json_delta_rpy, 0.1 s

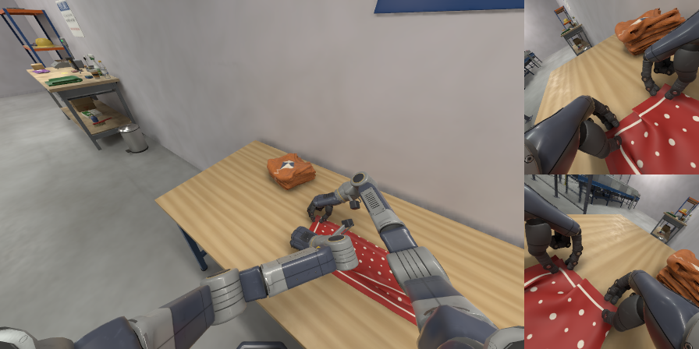R 564 -237 836, -20 10 -97, 35 94 2, 15, tips 15 31 125, 24 60 126, 6 62 125, -10 40 66, -21 39 60. L 454 -162 836, 17 -15 -97, -73 -69 -2, 16, tips 15 -29 124, 24 -58 126, 6 -62 125, -10 -40 66, -22 -39 60. Base. Head 0 40. Camera 118 -1 1465, 76 0 -65, 0 -100 0

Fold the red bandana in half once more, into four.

{"right": {"position": {"x": -0.3, "y": -0.7, "z": -1.1}, "grip": 0.05, "thumb": {"thumb_x": 0.1, "thumb_y": 1.1, "thumb_z": 0.1}, "index": {"index_x": 0.0, "index_y": -2.5, "index_z": 0.1}, "middle": {"middle_x": 0.0, "middle_y": -1.3, "middle_z": -0.2}}, "left": {"position": {"x": -0.8, "y": 0.2, "z": 0.0}, "grip": 0.07, "thumb": {"thumb_x": 0.0, "thumb_y": -2.4, "thumb_z": 0.0}, "index": {"index_x": 0.1, "index_y": 1.8, "index_z": -0.9}}}
